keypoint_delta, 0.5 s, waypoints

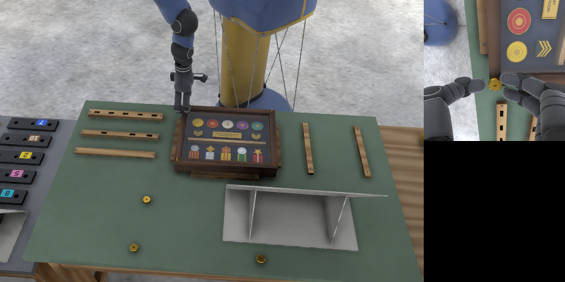R -92 1028 1014, 0 100 0, -15 0 -99, 26, tips 0 -26 158, 15 18 157, -15 26 160. Base. Camera 1094, 1 78 63, 100 -1 0

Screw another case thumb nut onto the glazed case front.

R495476484501499505500499496t500500500i500506503m500499500 B500500500
